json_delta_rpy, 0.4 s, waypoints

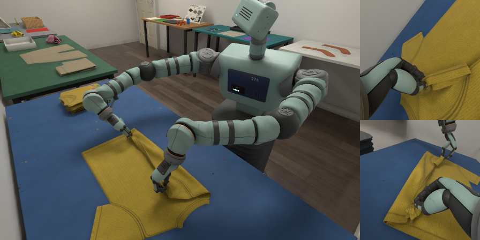R 567 -330 37, -47 10 -87, 28 96 -4, 0, tips 11 39 101, 15 46 104, 4 47 104. L 680 -17 45, -16 4 -99, -96 21 16, 0, tips 14 -36 103, 19 -47 105, 4 -44 103. Base. Camera 959 270 582, -64 -51 -57, -62 78 0

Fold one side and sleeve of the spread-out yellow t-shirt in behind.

{"right": {"position": {"x": -10.8, "y": 1.9, "z": 1.8}, "rotation": {"roll": 1.2, "pitch": 4.8, "yaw": 0.0}, "thumb": {"thumb_x": 5.4, "thumb_y": 19.8, "thumb_z": -11.2}, "index": {"index_x": 1.2, "index_y": -15.1, "index_z": -7.2}, "middle": {"middle_x": 0.7, "middle_y": -9.1, "middle_z": -4.3}}, "left": {"position": {"x": -0.1, "y": 0.0, "z": -5.8}, "rotation": {"roll": 0.1, "pitch": 0.8, "yaw": 0.0}, "thumb": {"thumb_x": 2.3, "thumb_y": -23.5, "thumb_z": -12.5}, "index": {"index_x": -2.5, "index_y": 18.9, "index_z": -9.4}, "middle": {"middle_x": 0.1, "middle_y": 5.7, "middle_z": -3.0}}}
